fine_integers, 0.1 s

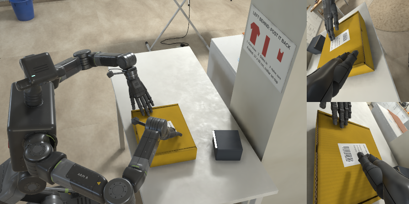R 534 -131 74, -7 -8 -99, 66 74 -11, 29, tips 56 104 74, 27 143 96, 5 153 102, -18 142 101, -40 122 85. L 481 175 72, -4 12 -99, -33 94 12, 31, tips 56 -104 75, 27 -144 97, 5 -155 100, -18 -145 98, -40 -123 86. Base. Camera 256 -1066 1187, 19 73 -66, 97 -25 0
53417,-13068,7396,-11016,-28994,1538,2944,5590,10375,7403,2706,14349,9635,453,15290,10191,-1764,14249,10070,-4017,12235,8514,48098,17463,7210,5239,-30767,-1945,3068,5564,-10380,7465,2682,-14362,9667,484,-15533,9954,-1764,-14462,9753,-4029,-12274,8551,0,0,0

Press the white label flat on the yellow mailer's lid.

52586,-13492,6872,-11155,-28752,1933,1435,5593,10378,7394,2699,14347,9705,-34,14466,11008,-1757,14549,9656,-3990,12237,8546,48079,17459,6882,5260,-30693,-2178,2801,5578,-10425,7480,2678,-14306,9653,332,-14971,10607,-1750,-14445,9782,-4009,-12196,8594,-22,0,1
